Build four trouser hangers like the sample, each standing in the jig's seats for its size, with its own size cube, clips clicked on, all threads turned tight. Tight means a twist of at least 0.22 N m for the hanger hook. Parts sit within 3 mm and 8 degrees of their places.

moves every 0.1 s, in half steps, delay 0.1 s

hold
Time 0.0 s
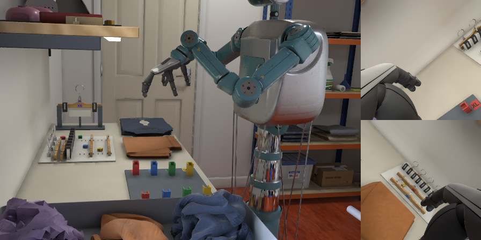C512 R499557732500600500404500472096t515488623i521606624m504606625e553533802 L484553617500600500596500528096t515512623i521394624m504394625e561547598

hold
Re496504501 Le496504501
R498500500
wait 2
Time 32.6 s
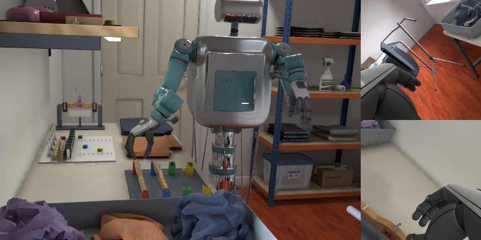C512 R469604586497600496402497481023t515528624i524566625m507566625e486567666 L613570611500600500485500599096t515512623i521394624m504394625e635569684

hold
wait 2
Rt500496501i500505501m500498498
Rt500485502i498517502m499486488
Rt500471501i497530501m499479471
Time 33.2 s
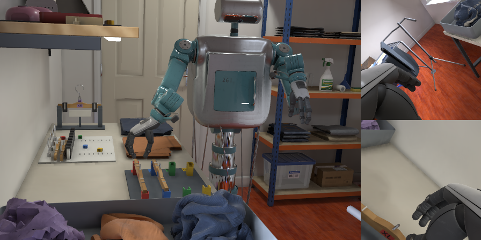C512 R469604586497600496402497481025t515526625i524569626m507564624e486566665 L613570611500600500485500599096t515512623i521394624m504394625e635569684

Rt500466498i494533498m499480460
Rt500473497i494523496m500493466
Ri494511497m501499478
Rm501500490
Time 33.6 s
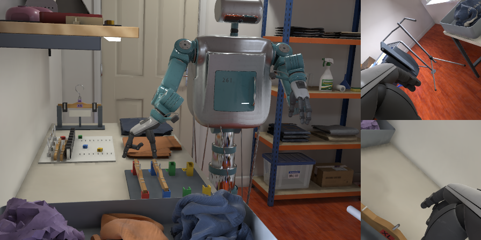C512 R469604586497600496402497481067t515491624i518603625m505544581e486566665 L613570611500600500485500599096t515512623i521394624m504394625e635569684

Rm501499495
hold
R498500500502498500500t500506502i500498501
R477500513502490502500t500512502i500493502
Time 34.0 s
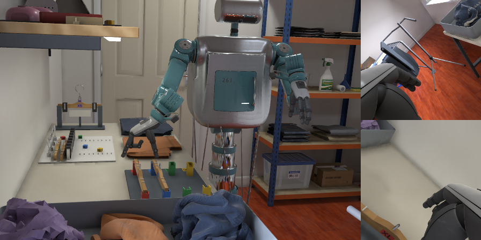C512 R469604586497600496402497481071t515488623i515605624m506543574e486566665 L613570611500600500485500599096t515512623i521394624m504394625e635569684

R451502524505478505500t500515501i500489501
R425506528505470507500i500488501
R410506523507464509500t500508499i500492499
R403506528507462509500t500510499i500491499
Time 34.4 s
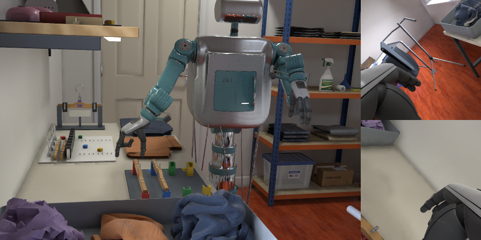C512 R458605591494600499407494465049t515503625i515592626m506543574e478569671 L613570611500600500485500599096t515512623i521394624m504394625e635569684

R398506537507464509500t500514500i500489500
R397506547507466509500t500513500i500488500
R400506551507466509500t500511500i500488500e417480575
R402506555507466507500t500509500i500488500e421474579
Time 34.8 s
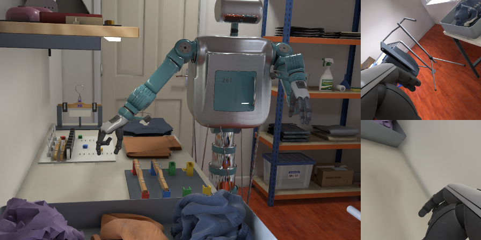C512 R436606599487599502420490441029t515517624i515579625m506543574e462568684 L613570611500600500485500599096t515512623i521394624m504394625e635569684

R405504560507468507500t500508500i500488500e429468579
R408504566505470507500t500508500i500489500
R410504570505470507500t500504500i500494500
R415506573505470507500t500503500i500496500
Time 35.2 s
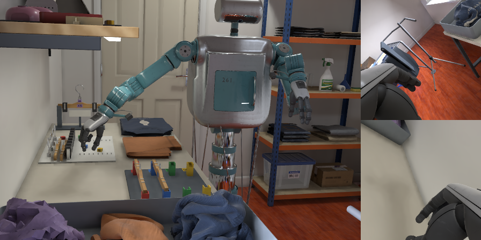C512 R416607612481598503436489424013t515526624i515566626m506543574e447562701 L613570611500600500485500599096t515512623i521394624m504394625e635569684

R417506577507472507500t500501500i500499500
R424506584507472507500t500503499i500495499m500500499
R426506588507470509500t500501500i500499500m499500500
R431506593507470509500t500502500i500498500
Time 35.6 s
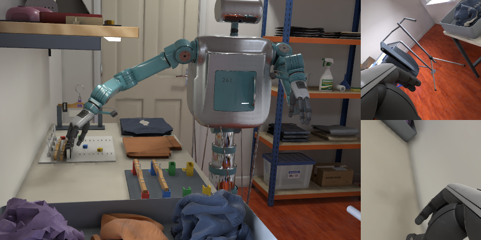C512 R400608628475597502455490411009t515529624i515562625m507543574e438553717 L613570611500600500485500599096t515512623i521394624m504394625e635569684

R436506597507470509500t500504499i500496499m500500498
R442508600507468509500t500501500i500501500m500500501
R444508602507468509500m500500501e498470563
R449506603507468509500e512496561
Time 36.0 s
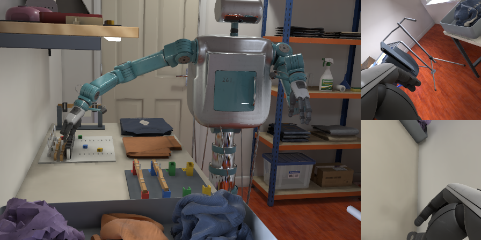C512 R387609648468595500477492403006t515531624i516561625m506543573e436546733 L613570611500600500485500599096t515512623i521394624m504394625e635569684

R455506605507466509500e523520556
R469506591507462509500
R481506573507460511500
R489508560507464511500
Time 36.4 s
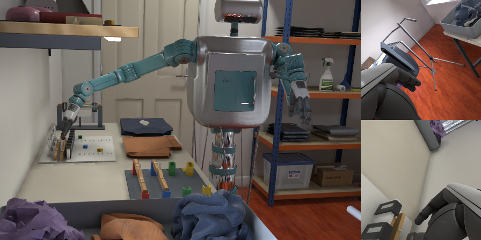C512 R378609668463593496502496400008t515530624i516563625m506543575e440547744 L613570611500600500485500599096t515512623i521394624m504394625e635569684

R493510555507472507500
R486518550504482503500
R477526545
R483522528
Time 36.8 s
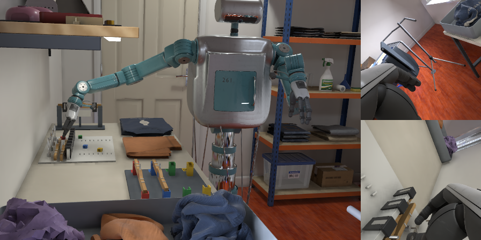C512 R376612680460591492519500402008t515530624i516563625m506543575e442550748 L613570611500600500485500599096t515512623i521394624m504394625e635569684

hold
hold
R500500500
hold
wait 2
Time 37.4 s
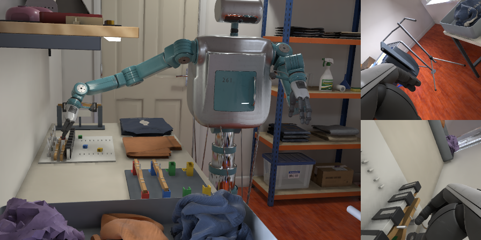C512 R374614682460591492519500402008t515530624i516563625m506543575e443552747 L613570611500600500485500599096t515512623i521394624m504394625e635569684

R499516496
R501532494
R501538494
R502530498
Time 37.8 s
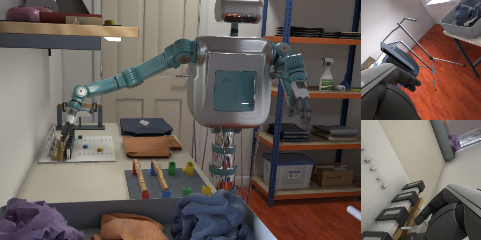C512 R374618681460591492519500402008t515530624i516563625m506543575e443554745 L613570611500600500485500599096t515512623i521394624m504394625e635569684

R502518500
hold
hold
Rt500502500i500498500
Rt500504500i500496500
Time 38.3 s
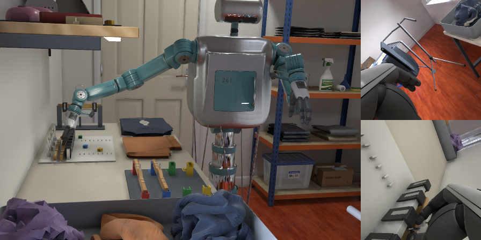C512 R375622681460591492519500402008t515530624i516563625m506543575e444556743 L613570611500600500485500599096t515512623i521394624m504394625e635569684

Rt500504500i500495500
Rt500504500i500495500
Rt500504500i501495500
Rt500504500i501495500
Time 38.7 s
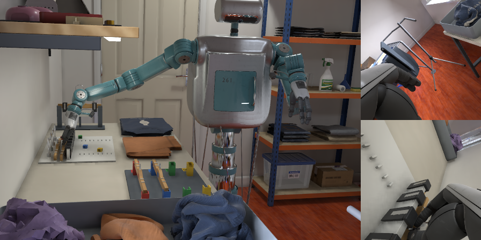C512 R375622681460591492519500402001t515535624i516557626m506543575e444556743 L613570611500600500485500599096t515512623i521394624m504394625e635569684

Rt500504500i501495500
Rt500504500i500495500
Rt500501500i500498499
Rt501504498i501494497m500500497
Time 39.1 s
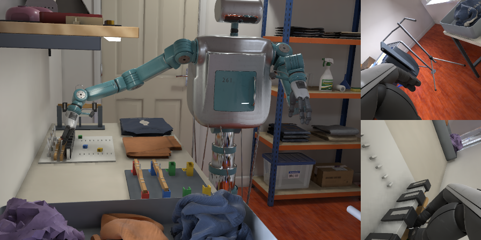C512 R375622681460591492519500402000t515537625i516554626m506543575e444556743 L613570611500600500485500599096t515512623i521394624m504394625e635569684

R498496500i501495498
R498470500t501510497i501495498m500500497
R500438500t500509498m501500497
R502410500m501500497
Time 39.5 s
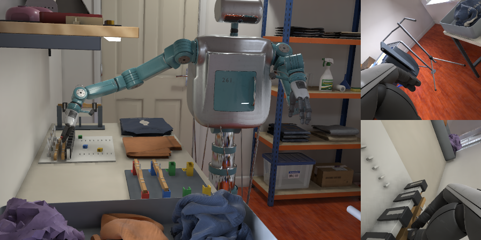C512 R374618681460591492519500402000t515536624i517550625m506543571e443555744 L613570611500600500485500599096t515512623i521394624m504394625e635569684

R506398497500498500500e494462533
R524398495t501509498m500500497e508486533
R548410496e525514535
R573440491e539536533
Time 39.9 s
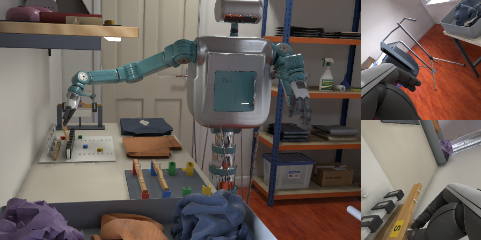C512 R376600680460591492520500402000t515536625i517550625m507543569e443548751 L613570611500600500485500599096t515512623i521394624m504394625e635569684

R593472482e540536533
R600492465e531526524
R598500449
R590502432
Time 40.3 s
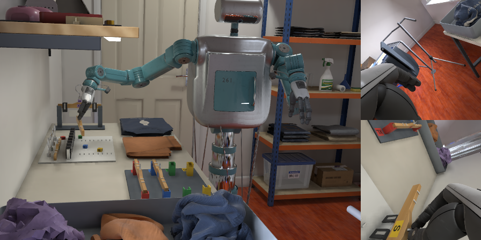C512 R396591675459591492519501402000t515536625i517550625m507543567e451554758 L613570611500600500485500599096t515512623i521394624m504394625e635569684

R581504423
R576502416
R572502414t502510497i500498499m500501499
R572500414
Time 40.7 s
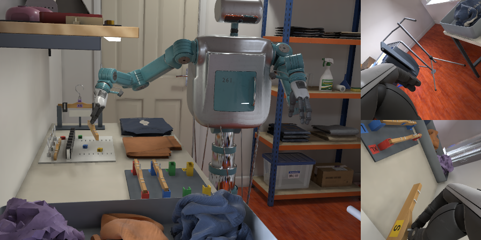C512 R411592661459591492519500402000t515536625i517550625m507543567e450557753 L613570611500600500485500599096t515512623i521394624m504394625e635569684

R572500416
R574500418
R577500420
R581500423
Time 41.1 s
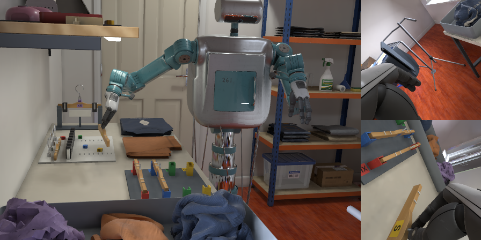C512 R428592642459591492519500402000t515536625i517550625m507544566e445560741 L613570611500600500485500599096t515512623i521394624m504394625e635569684

R583500427
R588500430
R590500434500498500500
R593500440
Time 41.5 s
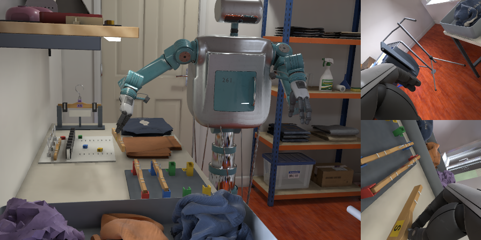C512 R446592626459591492519500402000t515536625i517550625m507544566e443560724 L613570611500600500485500599096t515512623i521394624m504394625e635569684

R596502446
R601502451
R603502455
R606502458
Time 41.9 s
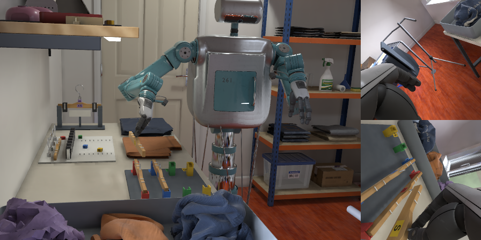C512 R466593615459591492520500402000t515536625i517550625m507544566e446562707 L613570611500600500485500599096t515512623i521394624m504394625e635569684

R606500462
R607500466
R607500470
R607502470
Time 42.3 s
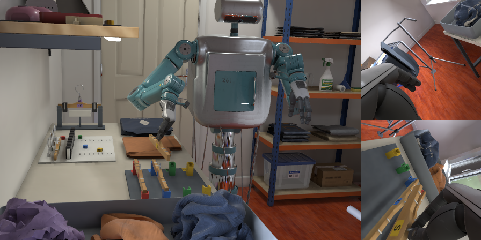C512 R488593607459591492520500402000t515536625i517550625m507544566e459570691 L613570611500600500485500599096t515512623i521394624m504394625e635569684

R607502466
R604502461
R599506453
R585524451
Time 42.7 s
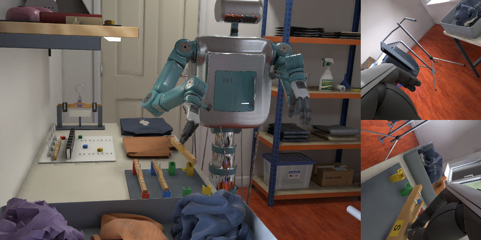C512 R510593599459591492520500402000t515536625i517550625m507544566e476574679 L613570611500600500485500599096t515512623i521394624m504394625e635569684

R569546453
R540560467
R516560484
R501540496
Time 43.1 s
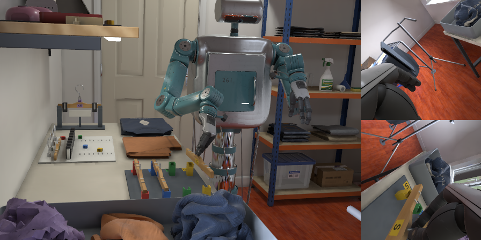C512 R522603591459591492520501402000t515536625i517550625m507544566e490574672 L613570611500600500485500599096t515512623i521394624m504394625e635569684

hold
hold
hold
R500500500
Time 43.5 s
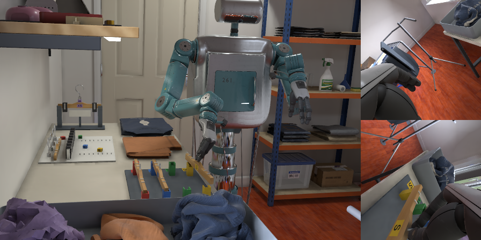C512 R522606591460591492520500402000t515536625i517550625m507544566e491575673 L613570611500600500485500599096t515512623i521394624m504394625e635569684

Re513508506
Re524516513
Re526516513
hold
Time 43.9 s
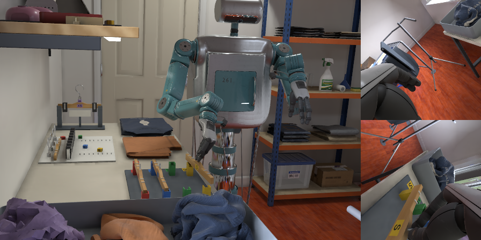C512 R522606591460591492520500402000t515536625i517550625m507544566e493577674 L613570611500600500485500599096t515512623i521394624m504394625e635569684

hold
R500506498498512500500
R499510496496524502500
R499508496496520502500
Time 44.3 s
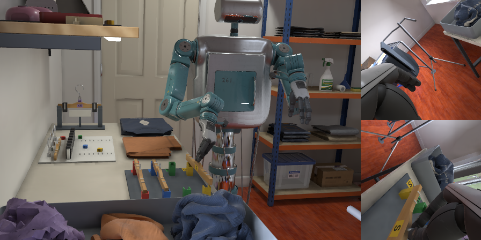C512 R522607591459591494515500401000t515536625i517550625m507544566e495578675 L613570611500600500485500599096t515512623i521394624m504394625e635569684

hold
hold
hold
hold
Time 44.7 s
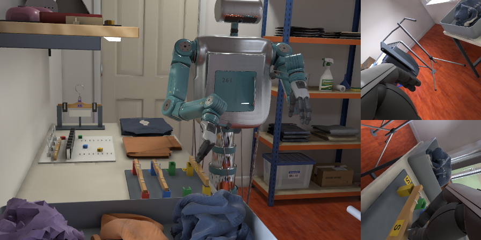C512 R522608590458591495508498400000t515536625i517550625m507544566e498578675 L613570611500600500485500599096t515512623i521394624m504394625e635569684

hold
R498500500499498496500
R498504500
R500508500
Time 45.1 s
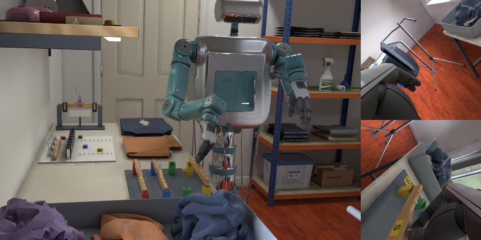C512 R522608590459591494509498400000t515536625i517550625m507544566e498578675 L613570611500600500485500599096t515512623i521394624m504394625e635569684

R502512500502500498500
R502512500
R500510500
R498512500
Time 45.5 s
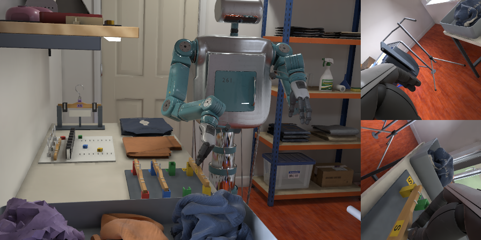C512 R522610590461592495509499400000t515536625i517550625m507544566e498579676 L613570611500600500485500599096t515512623i521394624m504394625e635569684

R500512500t501507498i500498499
R500508500m500500501
hold
Rm500500502
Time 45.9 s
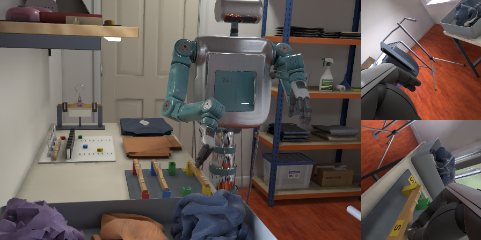C512 R522612590461592495509498400000t515536625i517550625m507544567e498579676 L613570611500600500485500599096t515512623i521394624m504394625e635569684

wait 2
Rt500504499i500499500
Rt500501500i500500501m500500499
Rt500499500i500501500
Rt500498500i500501500
Rt500498500i499502501
Rt500498500i499504501
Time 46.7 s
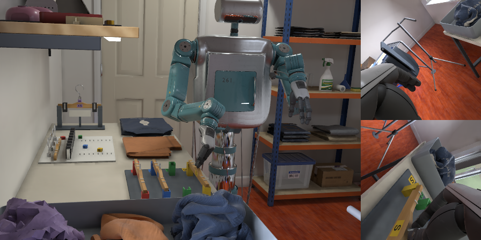C512 R522612590461592495509498400000t515534625i517551625m507544567e498579676 L613570611500600500485500599096t515512623i521394624m504394625e635569684

Rt500493499i498513500m500500503
Rt500492499i498513500m500499505
Rt501495499i499509499m500499505
Rt501500500m500500502
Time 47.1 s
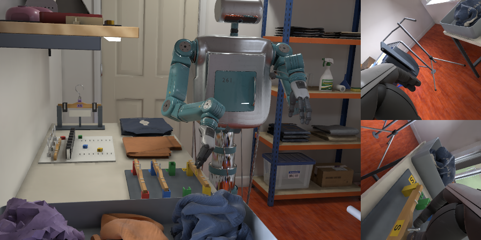C512 R522612590461592495509499400008t515529625i516560626m507544570e498579676 L613570611500600500485500599096t515512623i521394624m504394625e635569684

Rt500503500m500500502
Rt500503500
R498486500
R496458502m500500501
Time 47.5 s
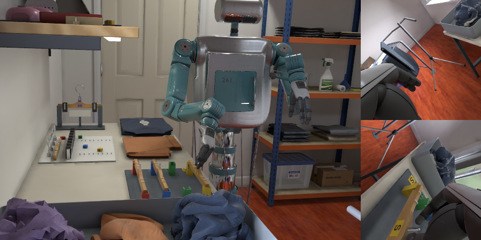C512 R522612590461592495509499400009t515530624i515564625m507544573e498579676 L613570611500600500485500599096t515512623i521394624m504394625e635569684

R476442503
R440450502498500502500
R408470504
R392490508
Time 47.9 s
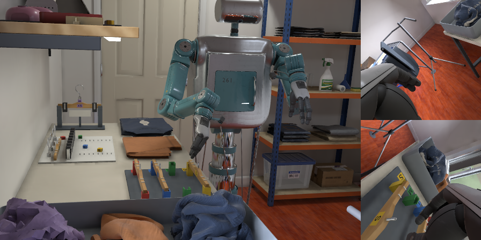C512 R513602591460591494509498400008t515530624i515564625m507544574e493578675 L613570611500600500485500599096t515512623i521394624m504394625e635569684

R391502512498500502500
R391506514
R391508516
R389506518500502502500
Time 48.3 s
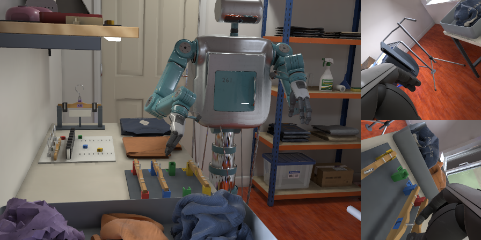C512 R491602593459591493509497400008t515530624i515564625m507544574e478577682 L613570611500600500485500599096t515512623i521394624m504394625e635569684

R390506522
R392506526498500502500
R395506529498500502500
R394506536
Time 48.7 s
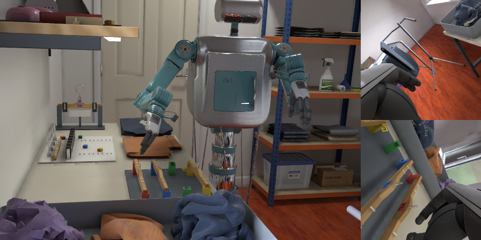C512 R471603598458591493509497400008t515530624i515564625m507544574e465575691 L613570611500600500485500599096t515512623i521394624m504394625e635569684

R396504539500500502500
R399504543498500502500
R401504547
R402506551
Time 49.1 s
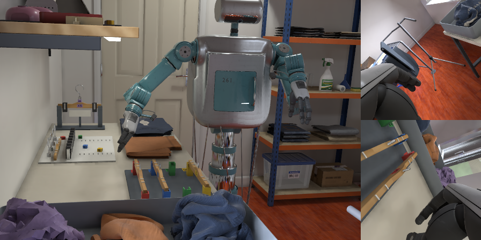C512 R449604606457590492509496401008t515530624i515564625m507544574e452569703 L613570611500600500485500599096t515512623i521394624m504394625e635569684

R402506555500500502500
R405506558
R409504562498502502500
R412504566498502502500
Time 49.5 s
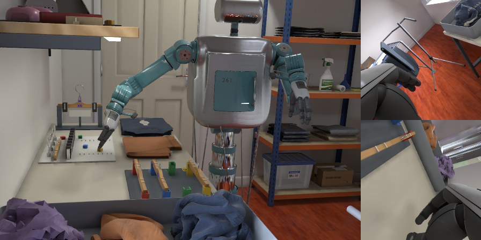C512 R426605619456589492510496401008t515530624i515564625m507544574e444563717 L613570611500600500485500599096t515512623i521394624m504394625e635569684

R414506571
R417506573500500502500
R419506577
R421506579500500502500
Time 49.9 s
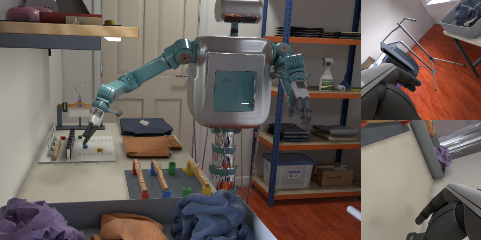C512 R409606633455589491509495401008t515530624i515564625m507544574e441557730 L613570611500600500485500599096t515512623i521394624m504394625e635569684

R423506580
R426506582498502502500
R428508586499502504500
R428508588e507486541
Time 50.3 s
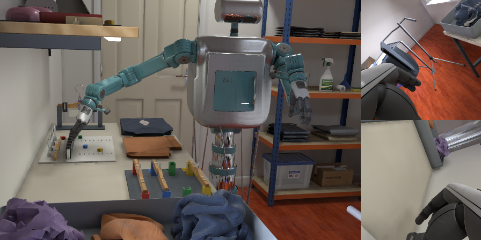C512 R395607648454589491509494401008t515530624i515564625m507544574e441552741 L613570611500600500485500599096t515512623i521394624m504394625e635569684

R430508587500500502500e514504532
R432508587498500502500e517512526
R435510589e517512520
R439512590499500504500
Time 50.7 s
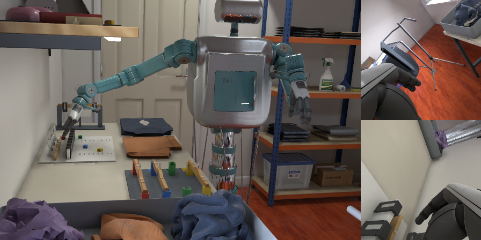C512 R380609667453588490509493401008t515530624i515564625m507544574e443551748 L613570611500600500485500599096t515512623i521394624m504394625e635569684

R446518579
R455526556
R468526532
R483514512
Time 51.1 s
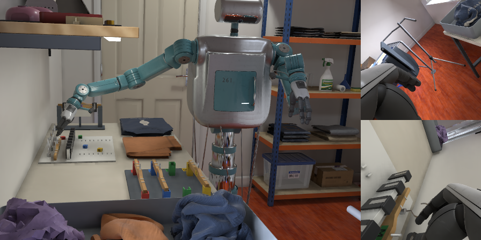C512 R369612683452587489509492401008t515530624i515564625m507544574e446555748 L613570611500600500485500599096t515512623i521394624m504394625e635569684

R494504503
R500500500
hold
R500502500
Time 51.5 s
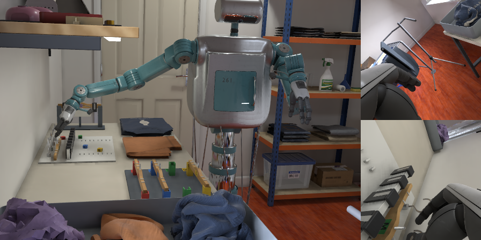C512 R367614684452587489509493401008t515530624i515564625m507544574e445556746 L613570611500600500485500599096t515512623i521394624m504394625e635569684

R500516498
R500532498500498502500
R500536498
R500532500
